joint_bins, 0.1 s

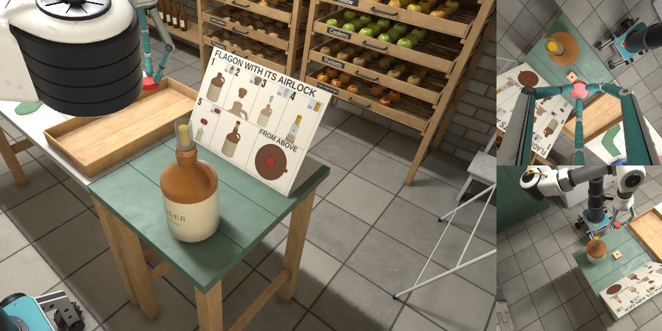R joints 78 46 -71 115 86 -103 -44, 534 -175 363, 1 0 -100, -37 93 0, 28, tips 0 -19 197, 17 11 198, -18 10 199. Torso joints 497. Base. Camera 183 -788 716, 56 51 -66, 69 -72 3

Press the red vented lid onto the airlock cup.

126 137 130 128 128 129 119 18 128 128 128 128 128 128 128 128 128 128 128 128 128
